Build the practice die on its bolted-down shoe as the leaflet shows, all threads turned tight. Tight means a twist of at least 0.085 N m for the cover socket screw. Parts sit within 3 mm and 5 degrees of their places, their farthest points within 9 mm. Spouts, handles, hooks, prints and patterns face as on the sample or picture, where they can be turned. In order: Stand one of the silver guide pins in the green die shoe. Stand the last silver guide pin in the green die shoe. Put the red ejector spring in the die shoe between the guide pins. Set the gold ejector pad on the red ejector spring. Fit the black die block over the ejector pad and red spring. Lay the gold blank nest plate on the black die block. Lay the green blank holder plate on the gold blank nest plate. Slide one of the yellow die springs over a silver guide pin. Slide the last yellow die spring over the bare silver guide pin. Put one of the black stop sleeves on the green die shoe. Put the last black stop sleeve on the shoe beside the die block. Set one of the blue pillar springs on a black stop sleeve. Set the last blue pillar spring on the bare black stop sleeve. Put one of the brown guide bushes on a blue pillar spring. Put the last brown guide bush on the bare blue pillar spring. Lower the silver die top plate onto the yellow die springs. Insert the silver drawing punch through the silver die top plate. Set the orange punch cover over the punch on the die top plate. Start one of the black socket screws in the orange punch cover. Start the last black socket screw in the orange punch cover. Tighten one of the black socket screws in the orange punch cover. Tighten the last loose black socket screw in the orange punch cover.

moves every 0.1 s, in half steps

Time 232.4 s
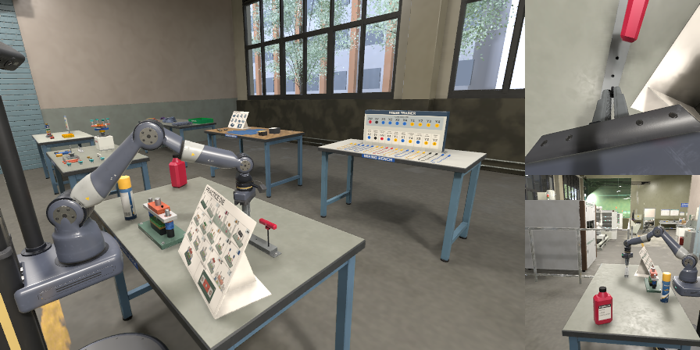C517 R480622508500600500469500405008e404529487

R420468562
R418474560
R414476556
R408476552
R406474544
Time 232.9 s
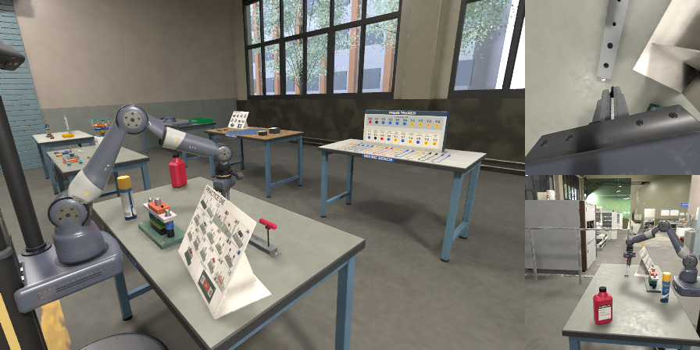C517 R457615524500600500469500405008e389516493

R404474538
R402474530
R400476522
R400476516
R398476510
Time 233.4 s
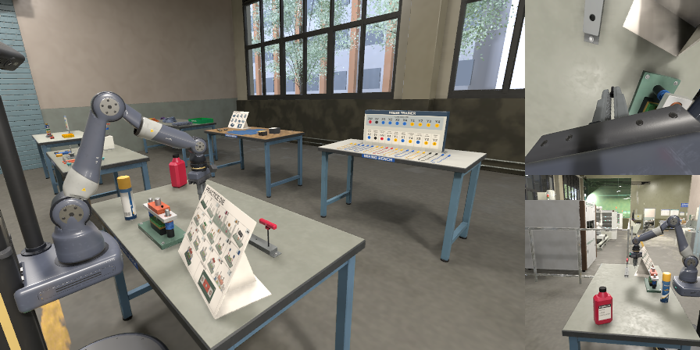C517 R430608532500600500469500405008e370505491

R396474506
R398474502
R398476500
R398476500
R398476502
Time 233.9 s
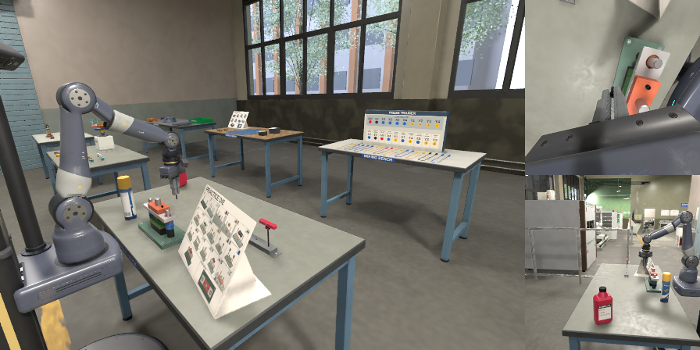C517 R402602533501600500469500405008e351498482

R400476502
R410482502
R426490500
R452504500
R474516500
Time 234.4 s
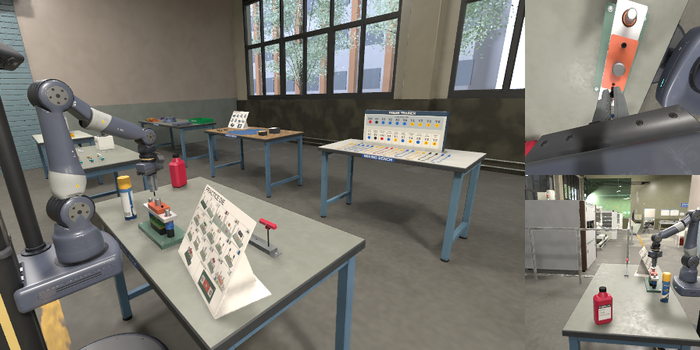C517 R381598534501600500469500405008e340496473

R490518500
R498512500
hold
hold
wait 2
R502500500
